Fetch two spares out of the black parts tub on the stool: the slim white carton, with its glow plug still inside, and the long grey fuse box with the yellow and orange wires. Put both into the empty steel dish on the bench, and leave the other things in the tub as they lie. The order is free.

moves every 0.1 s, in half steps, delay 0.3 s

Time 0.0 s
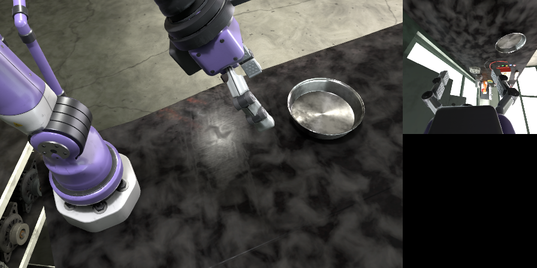C553 R515581323552585491496512599082

hold
R497506510497492501500
R491514523496482502500
R484526542492466505500
R479538559489452507500
R472544570486444508500
R468548577486438508471
R466552580489434507500
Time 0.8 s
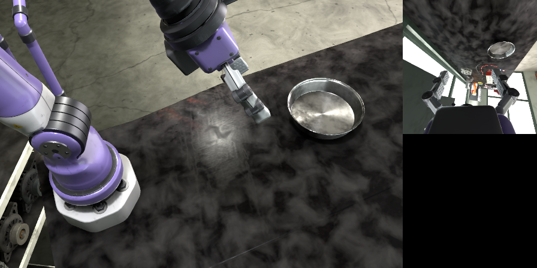C553 R512587331550587498472518594082

R465552579489434507463
R461552577489434507500
R461552577489434507500
R459554576490434506500
R457554572490434506500
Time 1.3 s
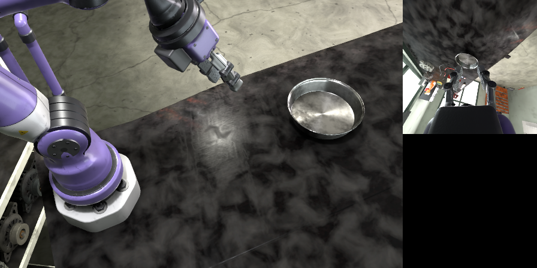C553 R504599350542590513427525564036

R455554571490434506500
R454554570492432505500
R453554567492432505500
R451554566492434505500
R449556563491434504500
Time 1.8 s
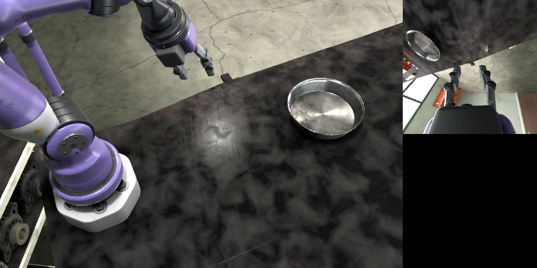C553 R491616372524594524403525500037

R448558560492432502500
R449558558493432503500
R449560554493434503500
R450562549493434503500
R452564546495434501500
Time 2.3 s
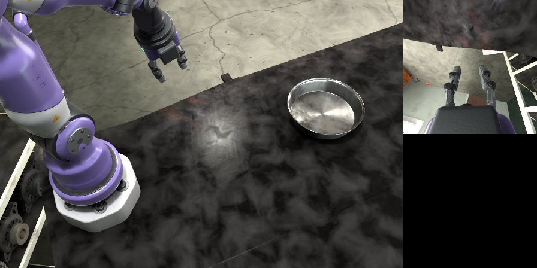C553 R479630387507597525418520446037

R453568540495434501500
R454574533493432503500
R459578527492432502500
R463580520493434500500
R467582513495434501500
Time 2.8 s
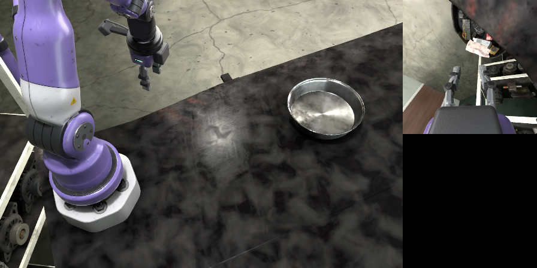C553 R466648399492598517465513407037

R471586506493434503500
R472590500492434502500
R473592495492434502500
R476598493493434503500
R480608490492434505500
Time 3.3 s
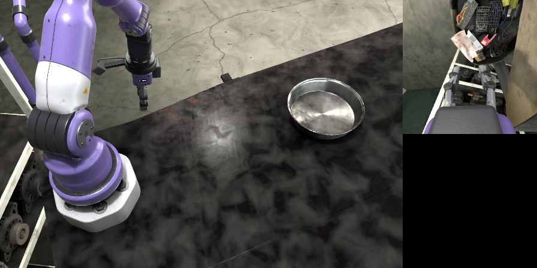C553 R456671403484599501527505404037

R483610490493444503500
R486606492495458501500
R494588494497474501500
R499562497
R500536500502498501500
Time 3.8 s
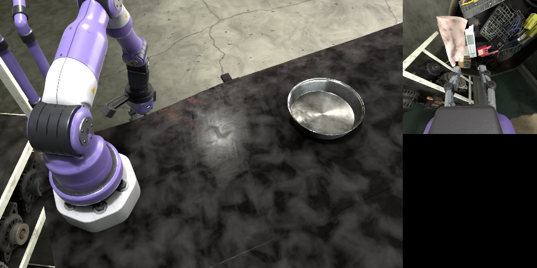C553 R450700401486598484575500434037

R500516500
R500506500
hold
hold
hold
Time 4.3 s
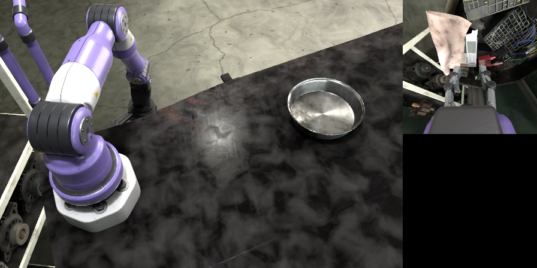C553 R450712400486597482580500440037

hold
R503518499
R505536496
R503544495
R502544497
R504538498
R503530499
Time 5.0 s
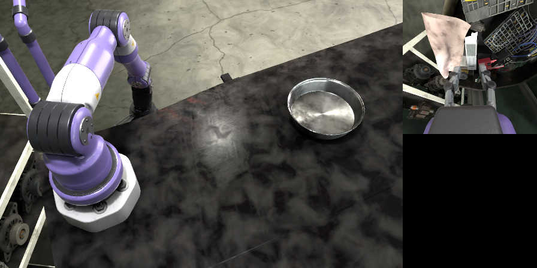C553 R450716400486597482580500440037

R500524500
R498520499501500498482
R500514500
R501506503
R500502500
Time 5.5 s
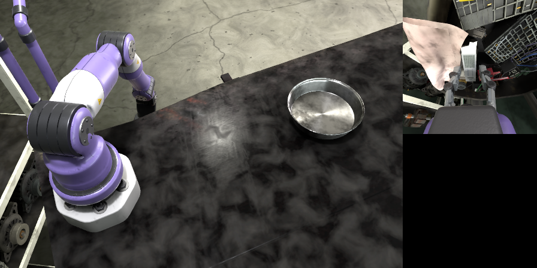C553 R451726399486597482580500440037

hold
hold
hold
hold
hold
